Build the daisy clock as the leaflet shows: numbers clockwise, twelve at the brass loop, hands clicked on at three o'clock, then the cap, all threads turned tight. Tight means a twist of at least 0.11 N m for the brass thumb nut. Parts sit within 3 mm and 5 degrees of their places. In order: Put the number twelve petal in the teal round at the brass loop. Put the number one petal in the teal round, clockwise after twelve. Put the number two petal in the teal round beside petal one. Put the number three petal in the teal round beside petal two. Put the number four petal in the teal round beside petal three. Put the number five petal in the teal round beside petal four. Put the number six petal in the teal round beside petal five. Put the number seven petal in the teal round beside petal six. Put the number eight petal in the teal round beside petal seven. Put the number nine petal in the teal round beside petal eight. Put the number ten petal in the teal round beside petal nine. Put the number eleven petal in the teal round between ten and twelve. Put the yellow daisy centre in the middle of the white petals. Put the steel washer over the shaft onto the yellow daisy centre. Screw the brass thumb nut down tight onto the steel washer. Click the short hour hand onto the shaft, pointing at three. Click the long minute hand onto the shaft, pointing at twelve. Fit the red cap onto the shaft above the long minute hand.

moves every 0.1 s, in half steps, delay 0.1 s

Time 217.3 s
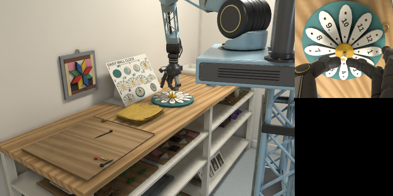C518 R539626667498600503460497592011t500481658i530602673m500515660r470600673e528463596

hold
hold
hold
R495500503
R493502505
R495506505
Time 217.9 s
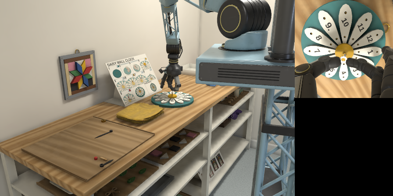C518 R538626667498600503460496592011t500481658i530602673m500515660r470600673e528464596

R498508502
R500508500
R500510500
R500510500
R500510500
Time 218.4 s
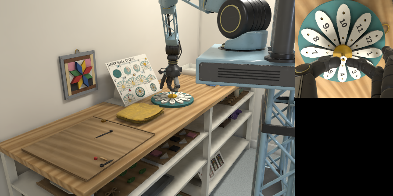C518 R538628668498600503460496592011t500481658i530602673m500515660r470600673e528466597

R500510500
R500510498
R500510498
R500510500
R500510500
